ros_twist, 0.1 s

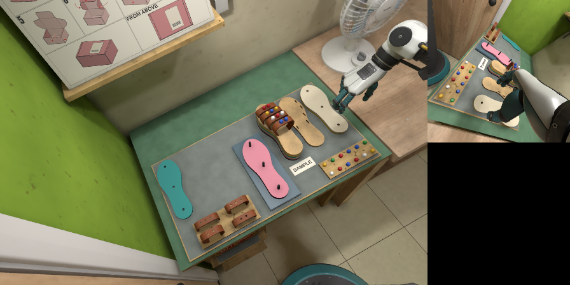R 377 -568 164, -1 1 -100, 56 83 0, 72, tips 15 3 124, 23 90 126, 6 90 125, -9 41 66, -21 39 59. Base. Camera 341 16 896, 40 -30 -87, -80 -57 -17

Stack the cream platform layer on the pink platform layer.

twist: {linear: {x: 0.000, y: 0.000, z: 0.000}, angular: {x: 0.00, y: 0.00, z: 0.00}}
gripper: {position: 0.072}
thumb: {thumb_x: 0.000, thumb_y: 0.000, thumb_z: 0.000}
index: {index_x: 0.000, index_y: 0.000, index_z: 0.000}
middle: {middle_x: 0.000, middle_y: 0.000, middle_z: 0.000}
ring: {ring_x: 0.000, ring_y: 0.000, ring_z: 0.000}
little: {little_x: 0.000, little_y: 0.000, little_z: 0.000}
cmd_vel: {linear: {x: 0.034, y: -0.186}, angular: {z: 0.25}}
